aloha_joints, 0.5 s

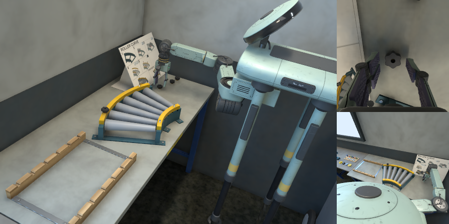R joints 75 96 -86 86 -84 94 -79, 714 -295 823, 0 0 -100, -100 -2 0, 52. Torso joints 578. Base. Camera 73 1287 1668, 28 -80 -53, -90 -41 14
[1.302, 1.680, -1.502, 1.502, -1.465, 1.644, -1.381, 0.43, 0.578, 0.000, 0.000, 0.000]

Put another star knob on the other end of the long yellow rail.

[1.305, 1.654, -1.527, 1.514, -1.490, 1.615, -1.386, 0.43, 0.578, 0.000, 0.000, 0.000]
